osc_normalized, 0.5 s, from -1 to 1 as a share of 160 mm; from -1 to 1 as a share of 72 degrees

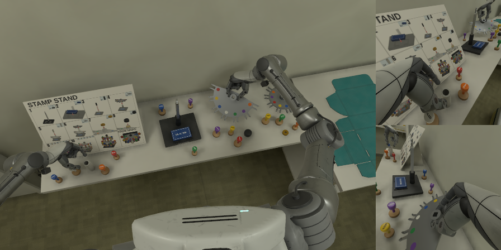R 660 -333 124, -26 22 -94, 66 76 0, 12, tips 15 31 133, 16 70 135, 7 49 67, -11 46 60. L 535 365 96, -22 -38 -90, -87 50 0, 24, tips 14 -23 134, 17 -79 135, 7 -47 80, -11 -44 71. Base. Camera 81 28 1144, 43 -11 -90, -25 -97 0

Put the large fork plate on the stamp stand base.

[-0.029, 0.021, -0.183, 0.000, 0.000, 0.000, 1.00, 0.000, 0.000, 0.000, 0.000, 0.000, 0.000, 0.000, 0.000, 0.000, 0.000, 0.000, 0.000, 0.000, 0.000, 0.000, 0.000, 0.000, 0.000, 0.54, 0.000, 0.000, 0.000, 0.000, 0.000, 0.000, 0.000, 0.000, 0.000, 0.000, 0.000, 0.000, 0.000, 0.000, 0.000]
